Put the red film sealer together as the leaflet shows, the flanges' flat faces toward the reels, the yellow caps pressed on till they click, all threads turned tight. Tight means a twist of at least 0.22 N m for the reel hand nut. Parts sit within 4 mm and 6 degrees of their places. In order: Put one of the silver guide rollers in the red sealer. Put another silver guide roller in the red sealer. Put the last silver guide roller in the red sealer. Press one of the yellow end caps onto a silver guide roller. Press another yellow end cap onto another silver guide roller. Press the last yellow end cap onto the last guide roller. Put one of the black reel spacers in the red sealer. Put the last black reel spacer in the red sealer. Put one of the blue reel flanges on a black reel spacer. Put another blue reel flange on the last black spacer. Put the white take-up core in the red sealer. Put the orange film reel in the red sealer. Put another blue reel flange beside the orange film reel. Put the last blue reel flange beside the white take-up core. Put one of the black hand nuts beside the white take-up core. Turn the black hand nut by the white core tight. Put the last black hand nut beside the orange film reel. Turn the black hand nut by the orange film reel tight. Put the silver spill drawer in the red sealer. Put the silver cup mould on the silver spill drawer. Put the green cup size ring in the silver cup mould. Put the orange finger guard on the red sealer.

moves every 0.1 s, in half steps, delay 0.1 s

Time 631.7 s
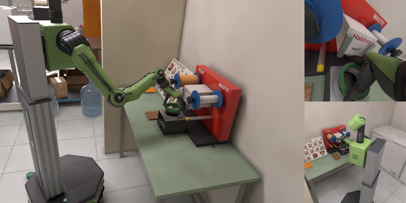C526 R545654550508600501594493466096t515486622i521606624m504606625r487603622e461630513

R500506500499486488500
R497506501499484488500
R497508501498484490500
R497510501497488492500
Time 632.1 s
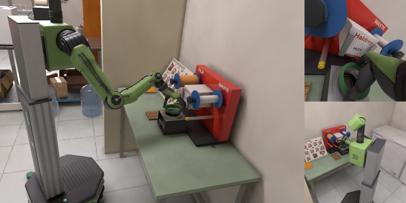C526 R545655550516599501596484477096t515486622i521606624m504606625r487603622e458632508

R497512501498490495500
R497512501
R499508502498496499500
R497506503
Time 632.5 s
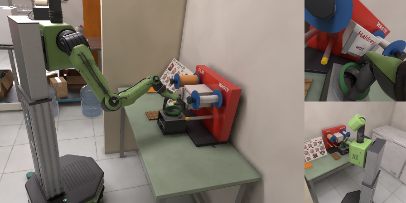C526 R545658550519598501597481483096t515486622i521606624m504606625r487603622e456632506

R495504502
R495502502501502503500
R495502502503506503500
R499502502506512507500
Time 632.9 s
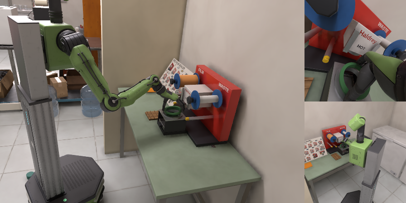C526 R544659550518598500597482483096t515486622i521606624m504606625r487603622e456633506

R502506501506518511500
R504506500506520511500
R505506498504518511500
R505504498503514508500
